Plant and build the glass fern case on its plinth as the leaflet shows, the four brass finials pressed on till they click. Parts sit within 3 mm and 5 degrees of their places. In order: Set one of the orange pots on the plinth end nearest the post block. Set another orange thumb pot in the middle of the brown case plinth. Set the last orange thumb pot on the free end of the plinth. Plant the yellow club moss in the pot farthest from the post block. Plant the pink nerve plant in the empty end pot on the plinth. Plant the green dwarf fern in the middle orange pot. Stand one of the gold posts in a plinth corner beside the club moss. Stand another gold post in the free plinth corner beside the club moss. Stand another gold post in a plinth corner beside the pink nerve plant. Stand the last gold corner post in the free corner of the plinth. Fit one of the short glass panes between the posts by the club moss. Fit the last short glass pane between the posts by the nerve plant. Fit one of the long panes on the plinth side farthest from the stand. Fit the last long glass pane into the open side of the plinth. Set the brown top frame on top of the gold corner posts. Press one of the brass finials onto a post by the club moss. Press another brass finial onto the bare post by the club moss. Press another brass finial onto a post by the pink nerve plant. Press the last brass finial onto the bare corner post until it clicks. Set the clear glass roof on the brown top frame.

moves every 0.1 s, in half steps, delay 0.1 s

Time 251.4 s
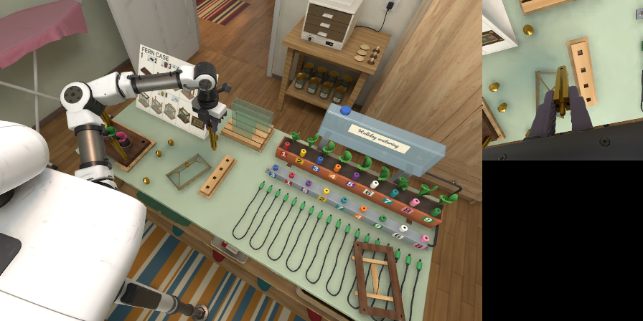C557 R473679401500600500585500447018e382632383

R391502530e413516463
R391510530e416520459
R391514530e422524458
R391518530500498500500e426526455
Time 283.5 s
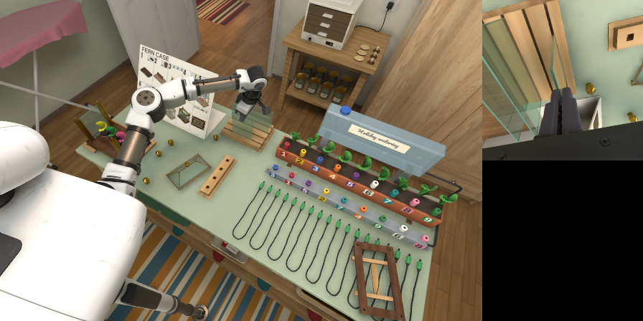C557 R508699428481597512449500414002e433641391

R500508500
hold
R500500500
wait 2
R500508500
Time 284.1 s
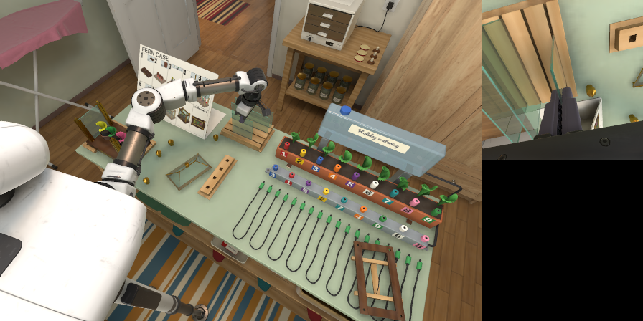C557 R508699428481597511449500414002e433642392

R500516500
R500520500
R500518500
R500512500
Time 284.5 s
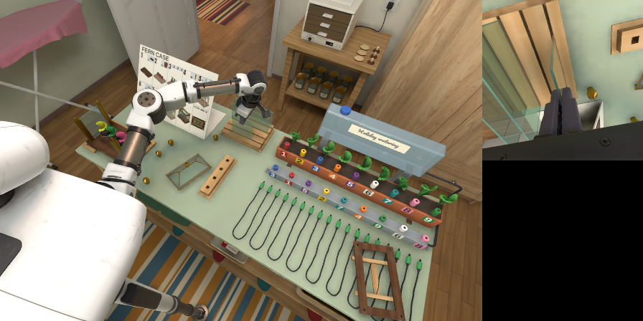C557 R508703428481597511449500414002e433644392

hold
R498502500
hold
R498502500500500500522
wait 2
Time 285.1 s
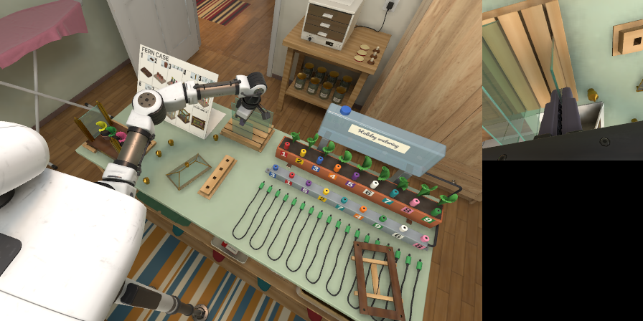C557 R508703428481597512449500414002e433644392

hold
hold
hold
R502496500
